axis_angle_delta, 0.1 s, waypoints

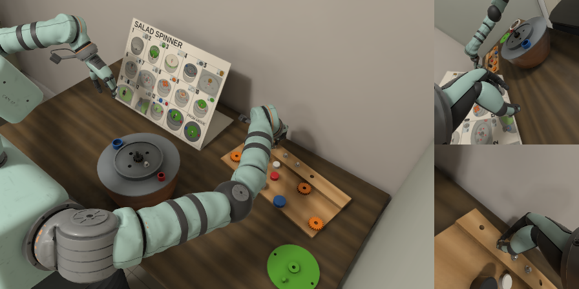R 735 -250 37, 0 0 -100, 99 -16 0, 1, tips 13 29 104, 13 47 106, 5 37 59. L 465 206 172, 0 0 -100, -17 99 0, 24, tips 13 -14 104, 13 -64 105, 6 -36 62. Base. Camera -8 -572 878, 54 40 -74, 62 -78 3

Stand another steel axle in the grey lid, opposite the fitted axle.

right position: -0.1 0.2 1.5; rotation: -0.96 -0.27 -0.09 0.4; gripper: 0.1; thumb: 0.0 0.3 -0.1; index: 0.1 -0.4 -0.1; middle: 0.0 0.0 0.0
left position: -0.1 0.0 0.0; rotation: 0.83 -0.07 -0.55 0.2; gripper: 2.4; thumb: 0.0 0.1 0.0; index: 0.0 -0.1 0.0; middle: 0.0 0.0 0.0
base: 0.0 0.0 0.0
